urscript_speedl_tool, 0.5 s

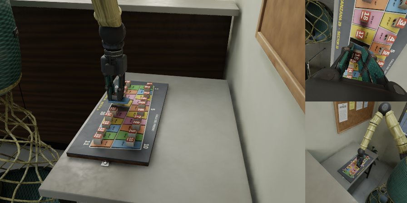R -131 459 875, -1 100 -1, 98 1 -21, 23. Base. Camera 541, 1 49 87, 100 -1 0

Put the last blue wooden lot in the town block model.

speedl(in_tool([0.007, -0.007, 0.054, -0.01, 0.01, -0.08]), a=5)
rq_move(254)
set_base([0.000, 0.000, 0.000])
